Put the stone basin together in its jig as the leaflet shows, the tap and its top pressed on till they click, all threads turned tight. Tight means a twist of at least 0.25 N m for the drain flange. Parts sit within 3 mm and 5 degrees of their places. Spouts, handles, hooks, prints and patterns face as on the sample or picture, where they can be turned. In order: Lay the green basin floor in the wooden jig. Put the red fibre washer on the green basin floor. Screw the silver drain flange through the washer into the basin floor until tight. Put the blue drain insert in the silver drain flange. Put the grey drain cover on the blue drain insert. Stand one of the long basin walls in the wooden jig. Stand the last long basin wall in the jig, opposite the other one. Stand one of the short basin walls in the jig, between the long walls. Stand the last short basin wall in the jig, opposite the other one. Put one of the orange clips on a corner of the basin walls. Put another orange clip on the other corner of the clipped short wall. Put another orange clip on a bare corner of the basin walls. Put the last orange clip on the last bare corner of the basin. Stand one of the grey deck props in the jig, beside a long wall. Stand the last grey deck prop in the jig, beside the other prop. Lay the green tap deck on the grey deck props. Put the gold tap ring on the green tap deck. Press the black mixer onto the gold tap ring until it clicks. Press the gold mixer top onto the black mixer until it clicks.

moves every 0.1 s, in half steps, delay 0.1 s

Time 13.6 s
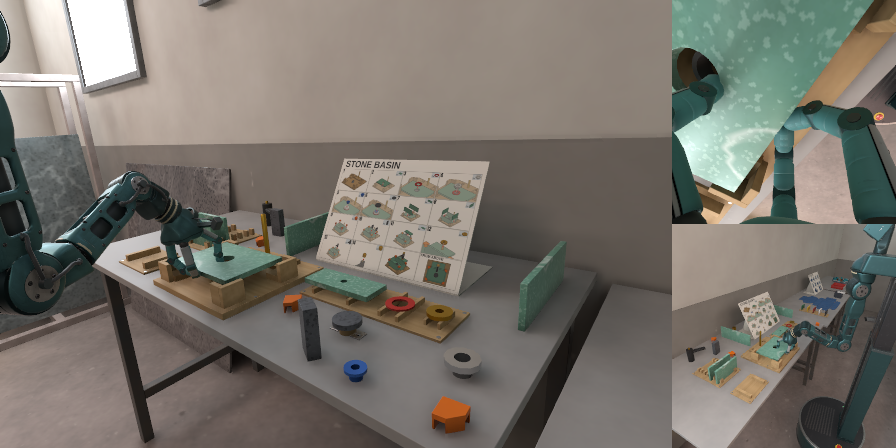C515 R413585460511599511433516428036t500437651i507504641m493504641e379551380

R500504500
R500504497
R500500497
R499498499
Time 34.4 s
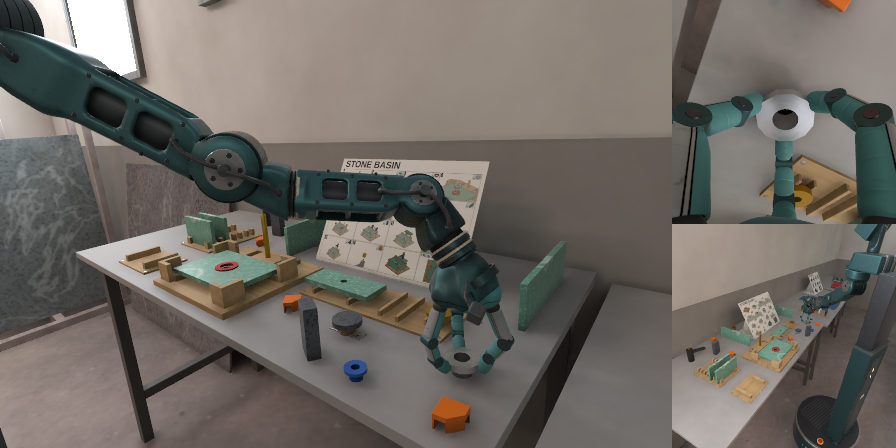C515 R540590372500600500423500564045t500471652i527516652m473516652e462515381

R500490500e504488501
R500478500e502476501
R502464501e502464501
R500454500e500462500
R498442499e496464500
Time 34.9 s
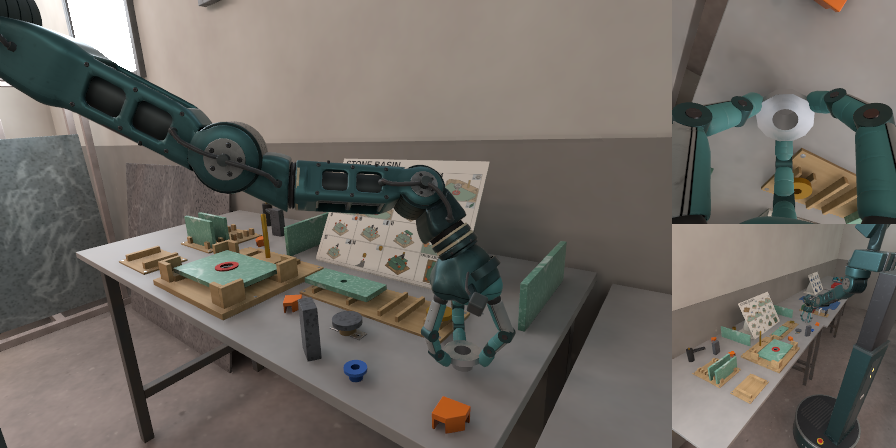C515 R540585372500600500423500564045t500471652i527516652m473516652e462508381

R498444499e496460500
R498450499e500456500
R500454500t500521491m526486487e502454501
R500456500e502456501
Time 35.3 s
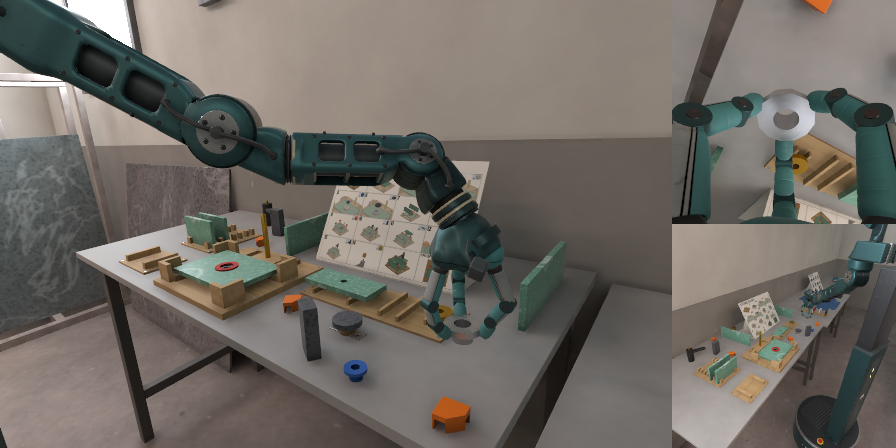C515 R540573372500600500423500564045t500471652i528516653m473515652e462500381

R500456500e500458500
R497456501e500458500
R497456501e500454500
R500454500e502452501
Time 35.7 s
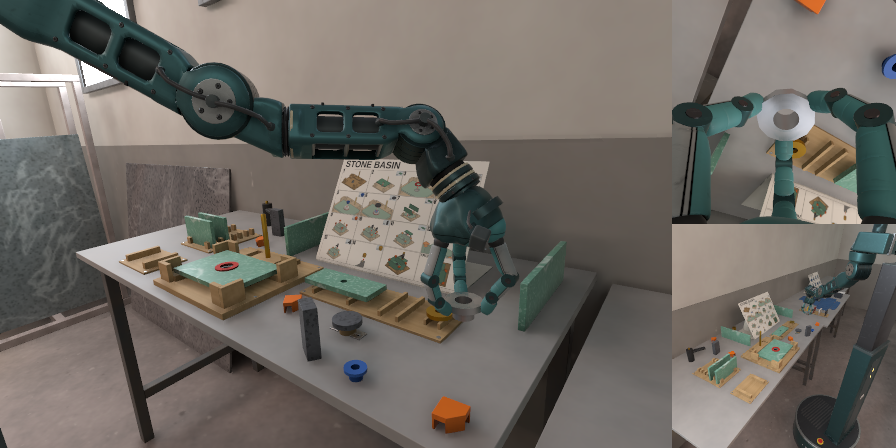C515 R540564372500600500423500564045t500471652i528516653m473515652e461490381

R500454500m526486488e502454501
R500460500m526486488e502452501
R500470500m526486487e506450500
R500484500m526487487e506468500
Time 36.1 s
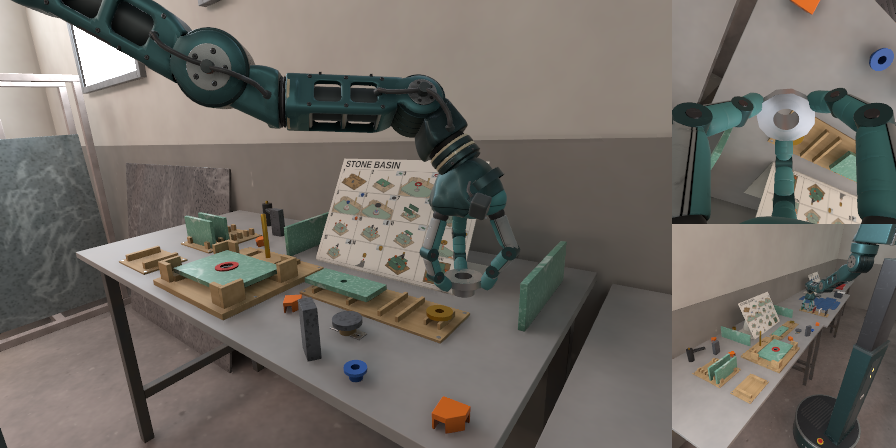C515 R540557372500600500423500564045t500471652i528516653m473515652e462483381

Rm526487487e502490501
Rm526487487
Rm527487487
Rm527487487
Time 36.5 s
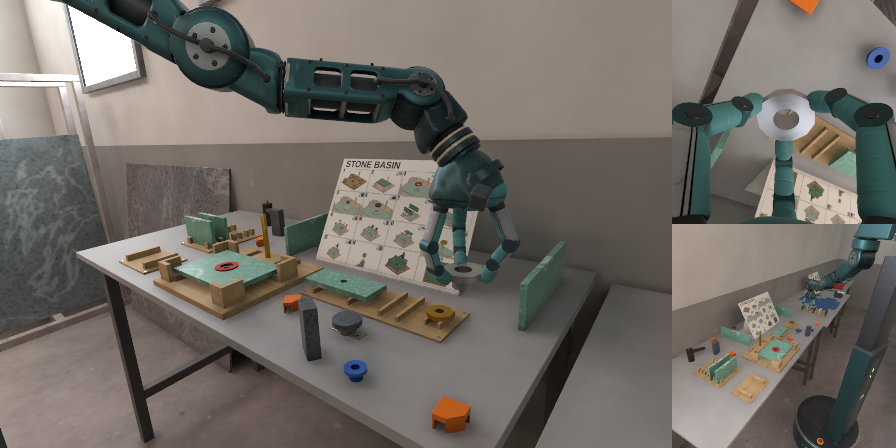C515 R540555372500600500423500564045t500471652i528516653m473515652e462479381

Rm527487487
R490498509500496500500m527487487
R476502523500490500500m527487487
R454506542500482500500i471483484m527487487
